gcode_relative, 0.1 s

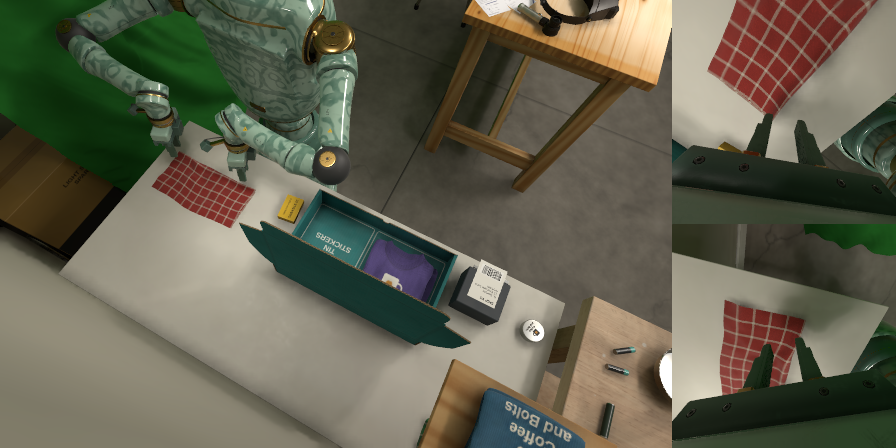R 411 -140 855, 12 0 -99, -89 -43 -11, 32. L 381 91 852, 13 0 -99, -89 -44 -12, 32. Base. Camera 792 599 1864, -36 -17 -92, -46 89 2

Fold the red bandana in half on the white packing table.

T1 G91 G1 X5.0 Y3.2 Z0.3 A0.1 B0.7 C3.5 S31.6
T2 G91 G1 X0.3 Y-4.5 Z-0.2 A-0.5 B0.1 C3.8 S31.8
